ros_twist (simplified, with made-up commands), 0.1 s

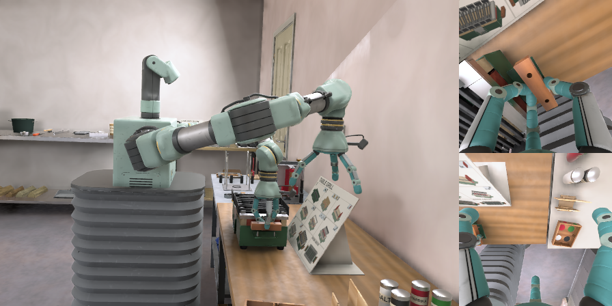R 545 -299 310, 0 0 -100, -50 -87 0, 142, tips 0 -97 137, 84 49 137, -84 48 137. L 430 -14 112, -1 -8 -100, 0 -100 8, 17, tips 0 23 146, 6 -12 142, -6 -12 142. Base. Camera 205 -1334 517, 7 99 -12, 100 -6 4

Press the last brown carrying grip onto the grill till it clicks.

right_twist: {linear: {x: 0.000, y: 0.000, z: 0.000}, angular: {x: 0.00, y: 0.00, z: 0.00}}
right_gripper: {position: 0.142}
right_thumb: {thumb_x: 0.000, thumb_y: 0.000, thumb_z: 0.000}
right_index: {index_x: 0.000, index_y: 0.000, index_z: 0.000}
right_middle: {middle_x: 0.000, middle_y: 0.000, middle_z: 0.000}
left_twist: {linear: {x: 0.005, y: -0.001, z: -0.022}, angular: {x: 0.00, y: 0.00, z: 0.00}}
left_gripper: {position: 0.002}
left_thumb: {thumb_x: 0.000, thumb_y: 0.000, thumb_z: 0.000}
left_index: {index_x: 0.000, index_y: 0.000, index_z: 0.000}
left_middle: {middle_x: 0.000, middle_y: 0.000, middle_z: 0.000}
cmd_vel: {linear: {x: 0.000, y: 0.000}, angular: {z: 0.00}}
